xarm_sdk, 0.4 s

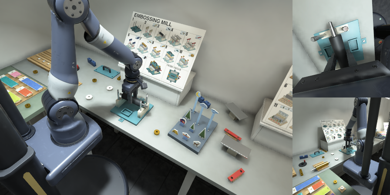R 365 -126 64, 0 0 -100, -100 0 0, 34. Base. Camera -207 -533 702, 65 37 -66, 53 -84 5
arm.set_servo_cartesian([364.7, -126.5, 64.4, -179.9, -0.3, -90.1])
arm.set_gripper_position(260)
base.move(0.0, 0.0, 0.0)

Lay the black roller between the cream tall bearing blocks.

arm.set_servo_cartesian([365.1, -127.0, 56.1, -179.9, -0.3, -90.1])
arm.set_gripper_position(175)
